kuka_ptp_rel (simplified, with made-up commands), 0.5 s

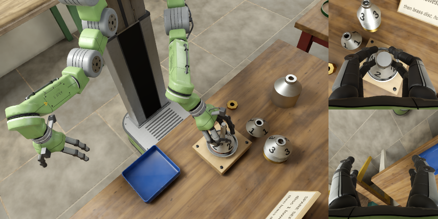R joints 59 -14 76 52 117 151 5, 299 -555 158, 0 0 -100, 59 81 0, 126, tips 18 -74 147, 18 74 147, -18 74 147, -18 -74 147. L joints -42 17 46 28 117 89 -46, 617 -92 101, 59 24 -77, 39 -92 1, 22, tips 19 19 147, 18 -19 147, -18 -23 148, -18 23 148. Torso joints 765. Base. Camera 889 -472 943, -50 29 -81, 66 74 -14

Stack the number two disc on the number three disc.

L: PTP_REL {A1 0.05, A2 -0.39, A3 0.79, A4 0.23, A5 -0.13, A6 0.60, A7 -0.66}
L: GRIP(18.8)
L: SET_thumb({thumb_x 0.0, thumb_y -4.2, thumb_z -1.0})
L: SET_index({index_x 0.0, index_y 5.6, index_z -0.9})
L: SET_middle({middle_x 0.0, middle_y 6.2, middle_z -1.6})
L: SET_ring({ring_x 0.0, ring_y -6.0, ring_z -1.4})
